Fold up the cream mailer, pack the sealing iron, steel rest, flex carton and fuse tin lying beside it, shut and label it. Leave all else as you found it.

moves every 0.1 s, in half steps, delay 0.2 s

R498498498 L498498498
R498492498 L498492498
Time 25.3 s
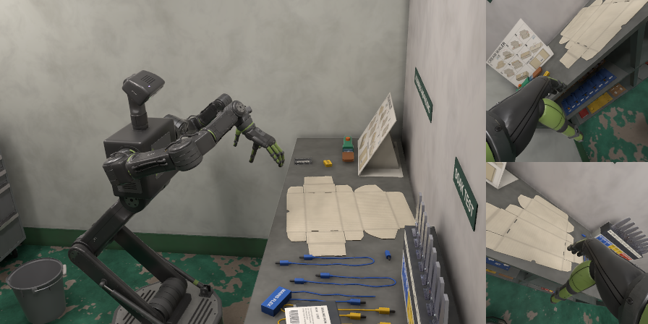C524 R504685677501600500595499469096t515488623i521606624m504606625r487607622l472604602e438650622 L486708782500600500405500531096t515512623i521394624m504394625r487393622l472396602e419702835

R498478498e500480502 L498478498e500482500
R498462498e500464502 L498460498e500466500
R498454498e500456502 L498452498e500458500
R498456498e500458502 L498456498e500460500
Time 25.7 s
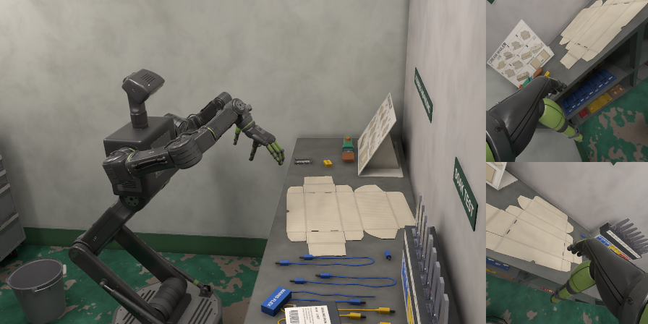C524 R504682677501600500595499469096t515488623i521606624m504606625r487607622l472604602e437649622 L486705782500600500405500531096t515512623i521394624m504394625r487393622l472396602e419701835

R498462498e502464502 L498464498e496464499
R496478499e502476500 L498478498e494478499
hold
R498500498
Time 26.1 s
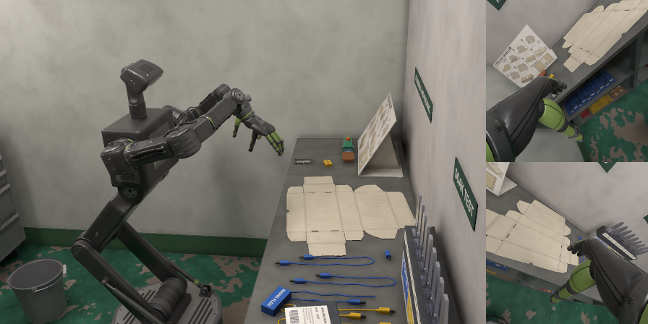C524 R504673677501600500595499469096t515488623i521606624m504606625r487607622l472604602e438639622 L486697782500600500405500531096t515512623i521394624m504394625r487393622l472396602e419691835

hold
hold
hold
B504502503
B516508509
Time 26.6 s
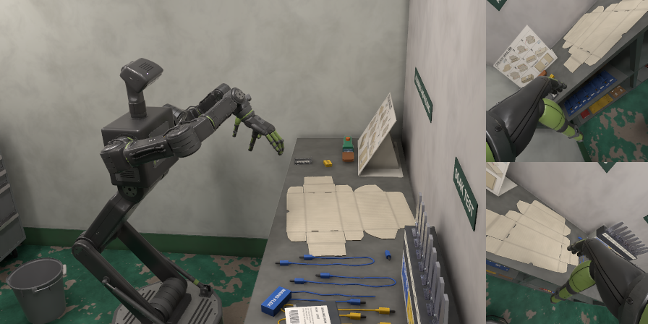C524 R504673677501600500595500469096t515488623i521606624m504606625r487607622l472604602e438638622 L486697782500600500405500531096t515512623i521394624m504394625r487393622l472396602e419690835

B530515517
B540520524
B545522527
B544522526
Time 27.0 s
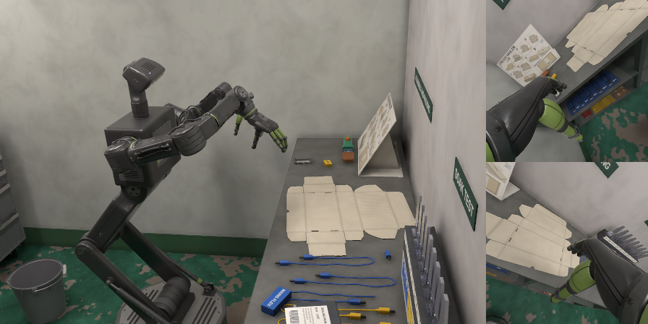C524 R510672681502600500596499471096t515488623i521606624m504606625r487607622l472604602e447638625 L489696786501600500404501529096t515512623i521394624m504394625r487393622l472396602e423691837

B536518521
B522511513
B508504505
hold
